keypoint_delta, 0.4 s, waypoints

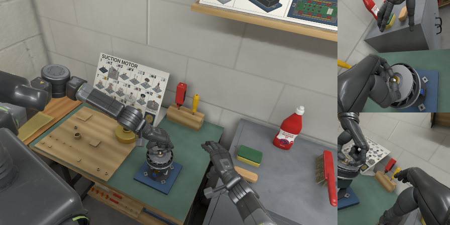R 195 716 578, -23 76 61, -16 -64 75, 96, tips 15 -12 123, 21 106 124, 4 106 125, -13 107 122, -28 104 102. L 16 743 623, 5 100 -3, -97 4 -25, 7, tips 18 -31 106, 18 -62 108, 6 -45 64, -10 -41 58, -22 -41 52. Base. Camera 868, 4 64 77, 100 -7 0

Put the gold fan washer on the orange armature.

R500500500t500500500r500500500 L500500500504501501496501499t499500500i500501500m500500500r500500500l501501501 B500500500
